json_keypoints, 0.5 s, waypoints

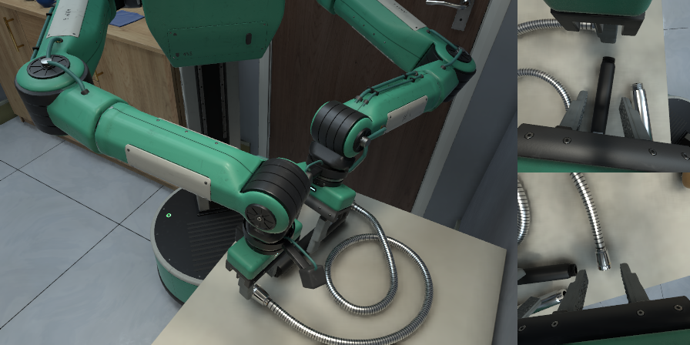R 704 -43 52, -11 -7 -99, 55 -84 0, 46. L 637 52 52, 18 -29 -94, -87 -50 -1, 46. Camera 1063 -138 605, -73 19 -66, 25 97 1
{"right": {"points": [717.1, -35.2, 170.9, 686.2, -15.8, 51.9, 722.6, -71.0, 51.8]}, "left": {"points": [616.2, 86.9, 164.7, 608.7, 35.3, 51.7, 665.8, 68.1, 52.1]}}

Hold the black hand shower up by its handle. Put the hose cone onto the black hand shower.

{"right": {"points": [718.0, -35.6, 133.6, 698.2, -32.6, 14.5, 712.6, -54.5, 14.5]}, "left": {"points": [615.2, 85.8, 127.1, 625.2, 44.2, 14.3, 647.6, 57.0, 14.5]}}
